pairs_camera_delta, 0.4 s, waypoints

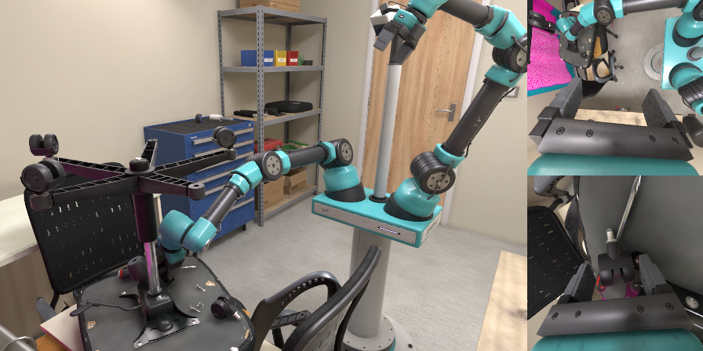R -319 290 1115, -31 72 61, 61 65 -45, 70. L 369 -360 983, -50 78 39, 75 16 64, 94. Camera 1415, 0 -95 -32

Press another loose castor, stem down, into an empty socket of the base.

R: position x=-5 y=+8 z=+7 rotation rx=-0.1 ry=-0.3 rz=+0.0
